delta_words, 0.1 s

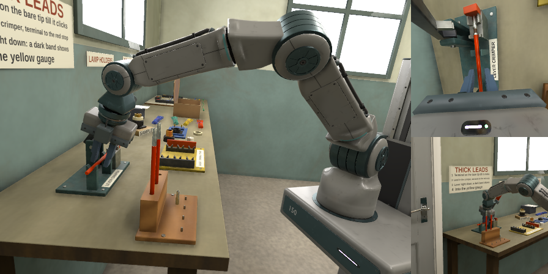R -239 244 605, -31 93 21, 95 31 1, 22. Base. Camera 312, 2 26 97, 100 -10 0

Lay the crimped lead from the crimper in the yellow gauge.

R right 0 close 22 B500500500
